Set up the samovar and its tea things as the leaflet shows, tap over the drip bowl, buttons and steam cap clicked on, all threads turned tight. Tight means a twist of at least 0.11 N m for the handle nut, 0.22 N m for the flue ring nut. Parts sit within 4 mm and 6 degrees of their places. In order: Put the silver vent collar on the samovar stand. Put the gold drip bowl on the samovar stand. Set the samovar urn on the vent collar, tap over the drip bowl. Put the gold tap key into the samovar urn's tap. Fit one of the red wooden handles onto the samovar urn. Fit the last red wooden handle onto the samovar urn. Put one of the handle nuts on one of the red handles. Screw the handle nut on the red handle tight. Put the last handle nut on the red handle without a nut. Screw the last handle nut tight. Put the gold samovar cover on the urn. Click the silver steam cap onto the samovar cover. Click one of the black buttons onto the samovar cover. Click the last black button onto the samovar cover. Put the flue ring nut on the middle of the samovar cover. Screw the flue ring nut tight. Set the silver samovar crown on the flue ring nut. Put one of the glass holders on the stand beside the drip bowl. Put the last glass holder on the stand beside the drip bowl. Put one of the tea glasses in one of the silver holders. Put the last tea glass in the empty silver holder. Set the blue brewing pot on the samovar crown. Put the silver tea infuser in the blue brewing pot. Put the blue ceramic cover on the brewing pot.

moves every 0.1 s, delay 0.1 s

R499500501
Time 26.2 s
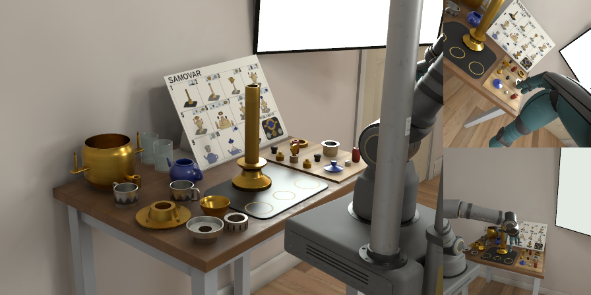C521 R620616642500600500437500578080t513490603i520589604m505590605e618560549

hold
Ri501500500
Rm501500500
Ri502500500m502500500
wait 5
R500497501
R500490501e500491500
R500481501e500482500
R499474501e500475500
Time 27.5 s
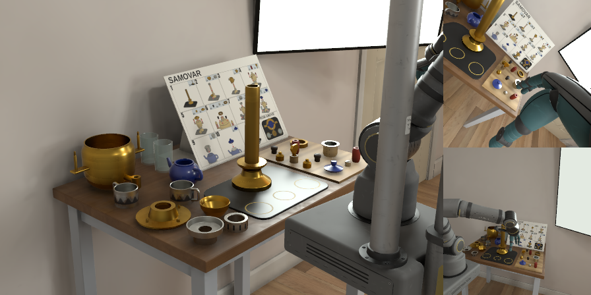C521 R620614642500600500437500578080t513490603i520589604m505590605e618559549

R499473501e499474500
R499476501e500475500
R500484500e501480500
hold
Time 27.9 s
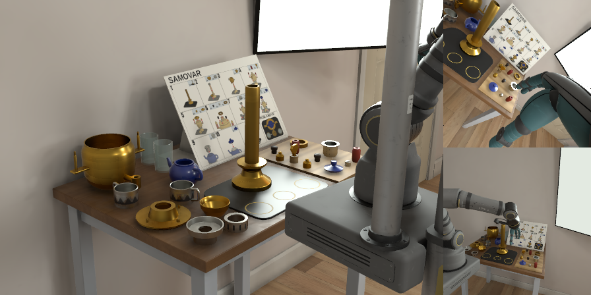C521 R620604642500600500437500578080t513490603i520589604m505590605e618548549

hold
R499500501
hold
hold
B501503503
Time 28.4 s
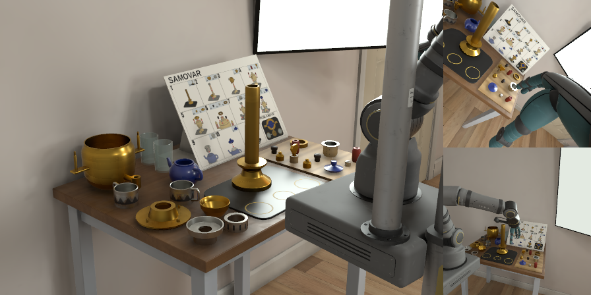C521 R620604642500600500437500578080t513490603i520589604m505590605e618547549

B506514514
B512529528
B516540538
B516541540
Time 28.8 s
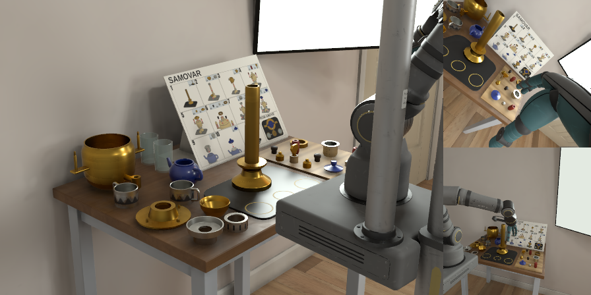C521 R607604641500600500433500574080t513490603i520589604m505590605e612547549

B513533533
B508518518
hold
hold
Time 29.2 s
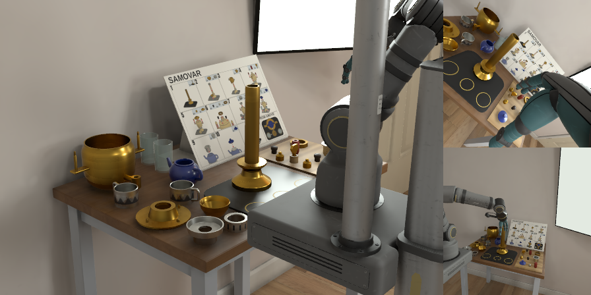C521 R587604638500600500427500569080t513490603i520589604m505590605e598547546

hold
hold
hold
hold
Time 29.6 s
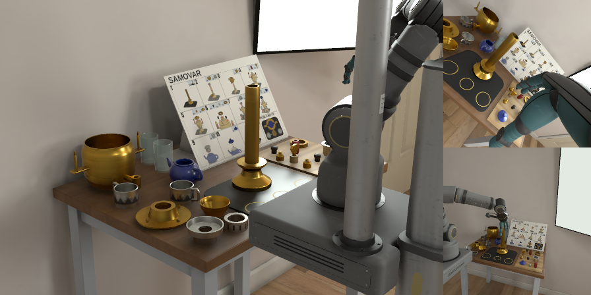C521 R588604638500600500427500569080t513490603i520589604m505590605e598547546

R493502498498496502500t500501500i500497501m500499500
R485506495496491504500t500504501i500494501m500495500
R472515490493486505500t500504501i500494501
R462525486492484505500t500505501m500495500
R455532483491483505500t500506501m500499500
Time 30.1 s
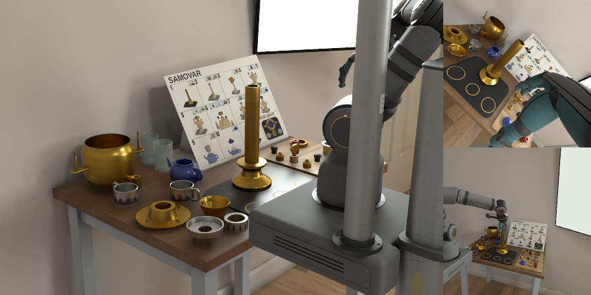C521 R581607635496600494420500559079t513493604i520583605m505585605e601548549

R454536482491483506500t500514502i500495501m500495501
R454538482491484505500t500503500i500499500m500498500
R454538482491484504500t500498500i500501500m500499500
R455539482491485503500t500494499
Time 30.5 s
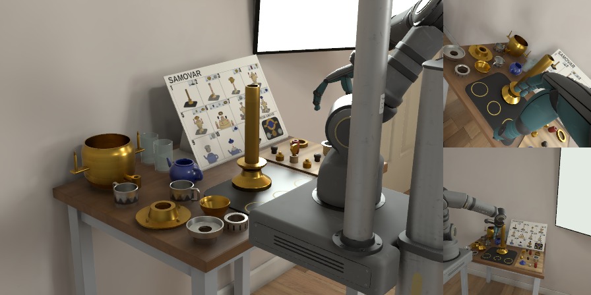C521 R567619629492598483410500543066t513502606i520580606m505582606e604550554

R455539482491485503500
R455539482491485503500
R455539482491485503500
R455540482492485502500
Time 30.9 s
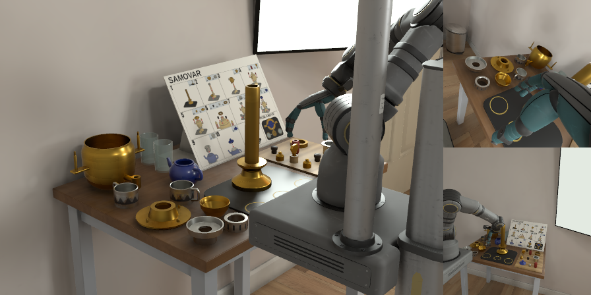C521 R548635621493595469403500522074t513496605i520583606m505583605e606555572

R455540483492485501500
R454540483491484501500
R454540482491484500500
R454540482491484500500
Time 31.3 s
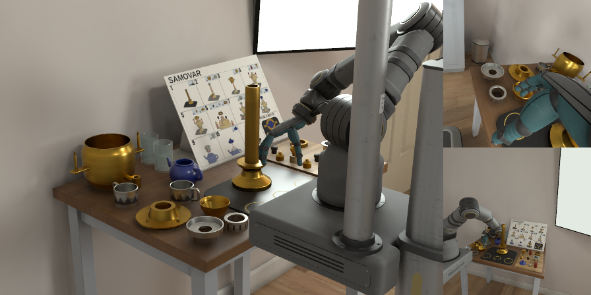C521 R534648614498591458400500505074t513496605i520583606m505583605e604563588

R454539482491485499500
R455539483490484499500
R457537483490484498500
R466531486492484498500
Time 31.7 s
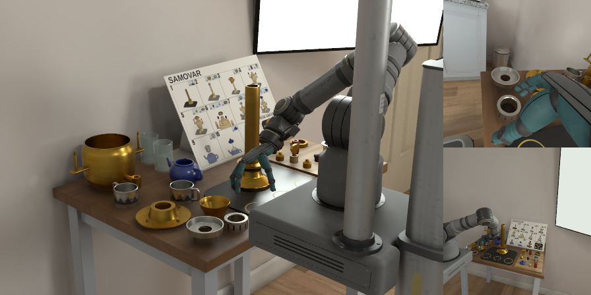C521 R516665606510584446402500482074t513496605i520583606m505583605e588581611

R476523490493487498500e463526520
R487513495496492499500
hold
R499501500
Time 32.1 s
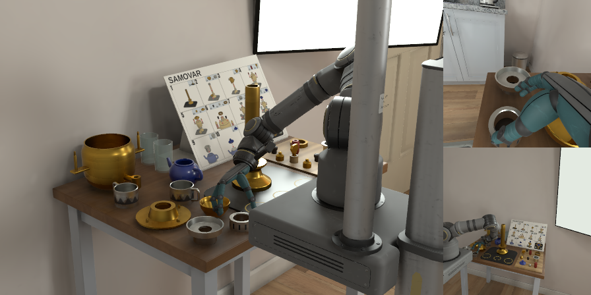C521 R508673603520579442405500467074t513496605i520583606m505583605e578588617

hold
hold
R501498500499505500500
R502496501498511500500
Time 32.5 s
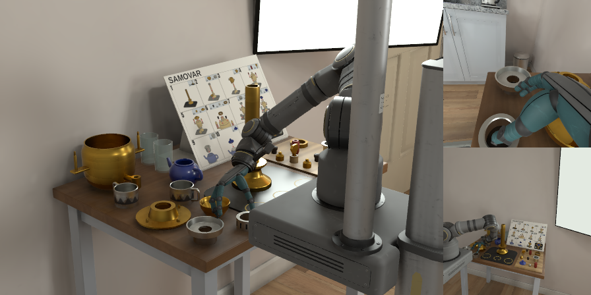C521 R508673603520579442405500467074t513496605i520583606m505583605e578588617

R505496502498516499500
R507496502497519499500
R509498502497521500500
R510498502496522500500
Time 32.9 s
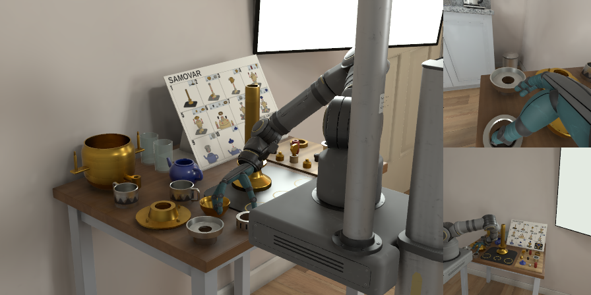C521 R509672603510577437401500484074t513496605i520583606m505583605e584587615

R510499502496522500500
R510500502496522500500
R510501502497521501500
R511501502497521501500
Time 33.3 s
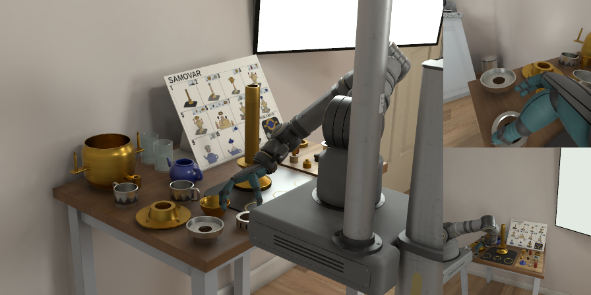C521 R512671604490574433401500516074t513496605i520583606m505583605e597586608

R510502501497521501500
R509503501497521501500
R506504500497519501500
R504504500498516501500
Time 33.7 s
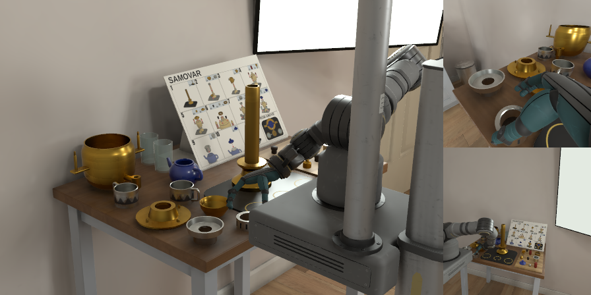C521 R515672604471571436409500541074t513496605i520583606m505583605e607588602

R502503500498510501500
hold
hold
hold
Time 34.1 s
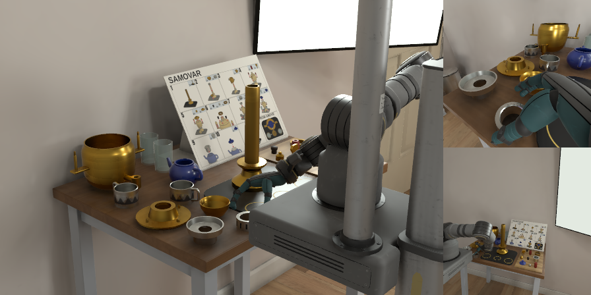C521 R516673604463569438414500552074t513496605i520583606m505583605e610590599

R499508500
R499515500
R499519500
R499516501
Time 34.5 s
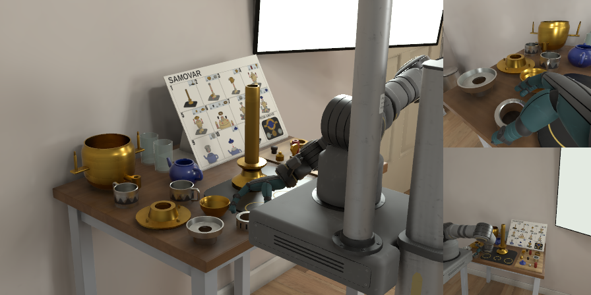C521 R516677604463569438414500552074t513496605i520583606m505583605e610594601

R499510500
hold
R500501500
Rt500502500i500498500m500498500
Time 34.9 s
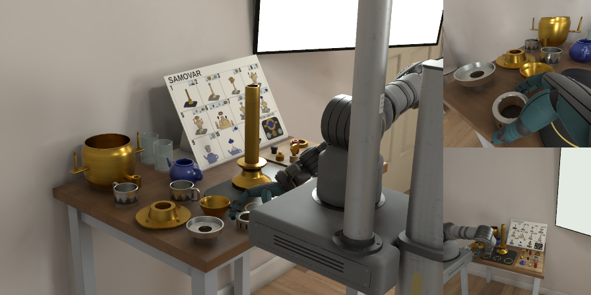C521 R516680604463569438414500552074t513496605i520583606m505583605e610596601

Rt500508500i500493500m500492500
Rt500511500i500489500m500488500
Rt500511500i500490500m500488500
Rt500510500i500490500m500488500
Rt500499500i500490500m500501500
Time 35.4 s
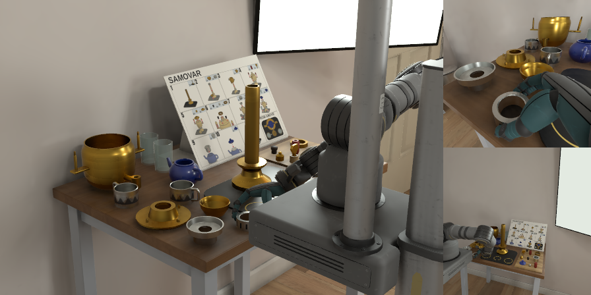C521 R516680604463569438414500552054t513506605i520572606m505572606e610596601

Rt500509500i500498500m500496499
Rt501521498i499495500m500492498
Rt502531495i499492499m500487497
Ri499490499
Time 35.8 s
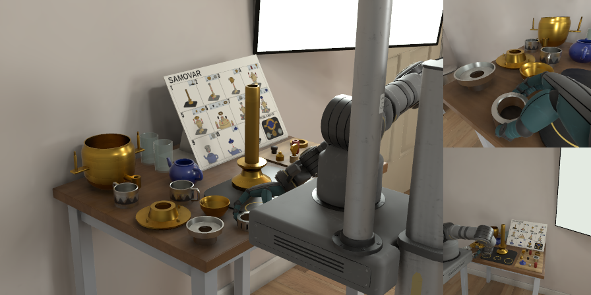C521 R516680604463569438414500552052t513506605i520570606m505571605e610596601

Ri499487499m500485497
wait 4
R499499501
hold
hold
hold
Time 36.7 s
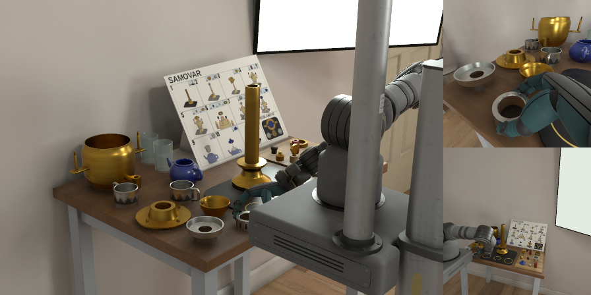C521 R516680604463569438414500552050t513508605i520571606m506571605e610596601

R500483502501501500500
R500465504501503500500
R500448508500505500500e503456483
R500442512499506500500
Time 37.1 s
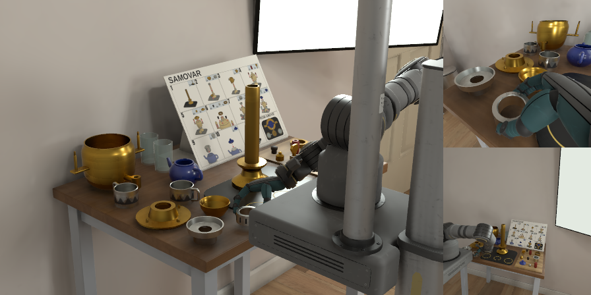C521 R516674605462570439415499553050t513508605i520571606m506571605e610591600

R499440519499507500500
R499440524500507500500
R499439525500507501500
R500439523500508501500
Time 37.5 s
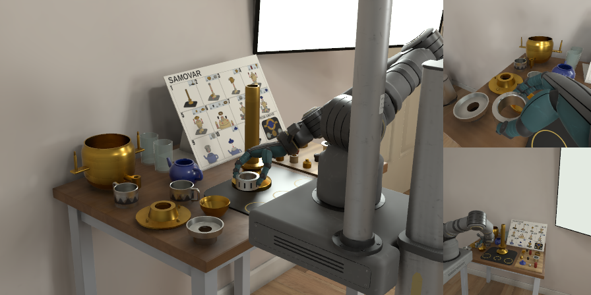C521 R515650612457570443420500561050t513508605i520571606m506571605e609570589

R501439524499508501500
R502440527499508501500
R503442531499508501500
R504443534500509501500
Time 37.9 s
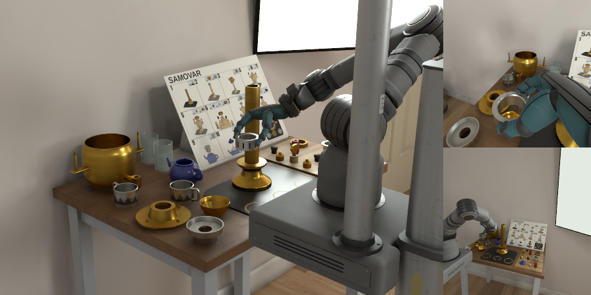C521 R516628621451570448427500568050t513508605i520571606m506571605e606559579

R505444536500510501500
R507447538500511501500
R507456545500512501500
R508468552500512501500
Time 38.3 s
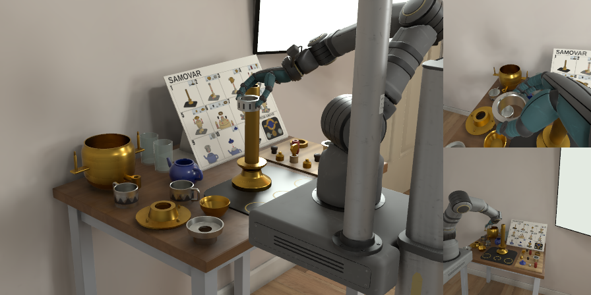C521 R518608635445570454436500577050t513508605i520571606m506571605e601552575

R507482559500512500500
R506494561500511500500
R505505554500511500500
R503512543500510500500
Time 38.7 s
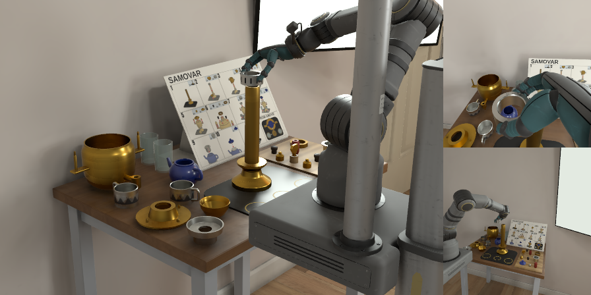C521 R520602656439569462448500585050t513508605i520571606m506571605e596555585

R502511526501507500500
R501506511501504500500
hold
R500500500
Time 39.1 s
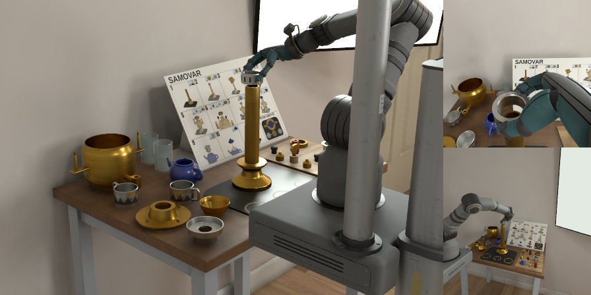C521 R521605665436569467454499589050t513508605i520571606m506571605e596557588

hold
hold
R500502500
R500505499
R500509499
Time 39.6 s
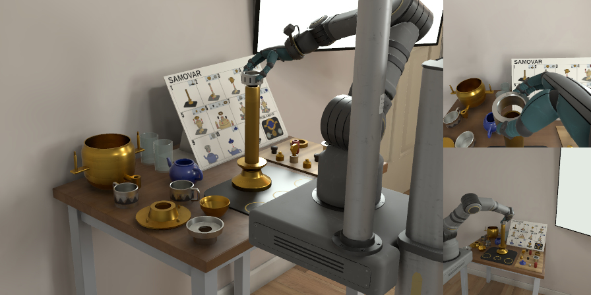C521 R521605665435569468455499589050t513508605i520571606m506571605e596557588

R499514500
R499526500e505509508
R499539500e507515512
R500549500e510521515
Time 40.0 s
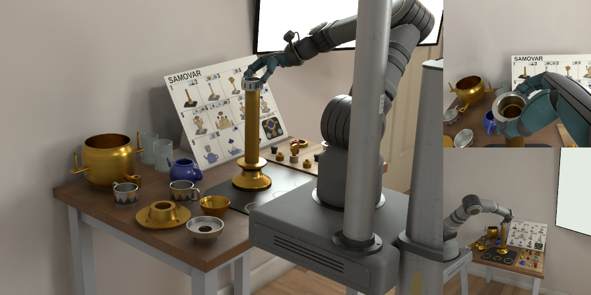C521 R521610665435569468455499589050t513508605i520571606m506571605e597559590

R500552500e510526517
R500553500500500500500e510529517
R500553500e509531517
R499552500e508532517
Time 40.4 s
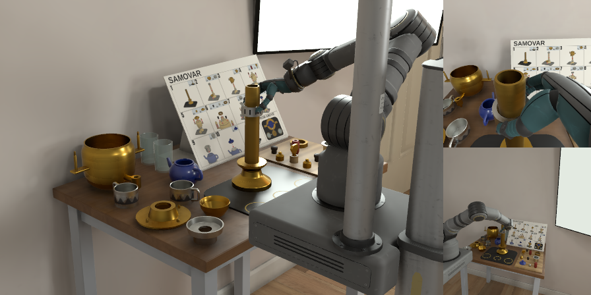C521 R521629665435569468455499589050t513508605i520571606m506571605e601568596

R499552500e507534516
R500552500e505535515
R500551500500500500500e503535513
R500541500
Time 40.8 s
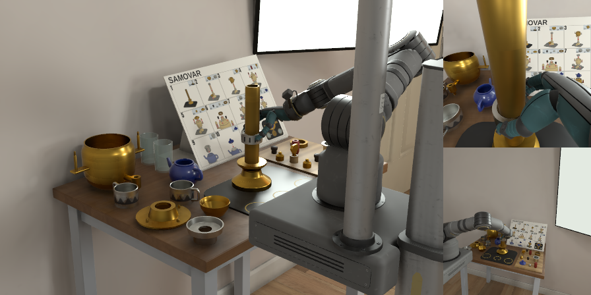C521 R521651665435569468455499589050t513508605i520570606m506571605e604583603

R499530500
R500516500
hold
hold
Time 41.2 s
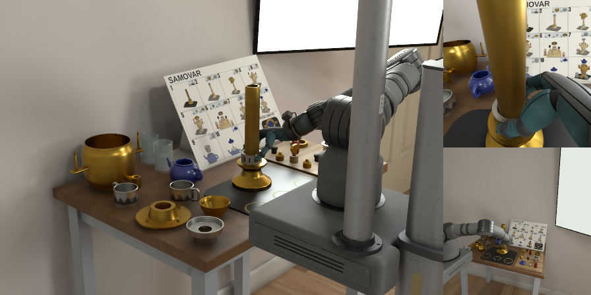C521 R521661665435569467454499589050t513508605i520570606m506571605e604589605

R499500500
Rt500528494i500487498m499485497
Rt500521497i500490499m499489498
Rt500507500i500497500m500496500
Rt500499500i499501500m501500500
Rt500499500i499502500m500501500
Rt500499500i500502500m500502500
Rt500498500i500502500m500502500
Rt500494500i500506500m500506500
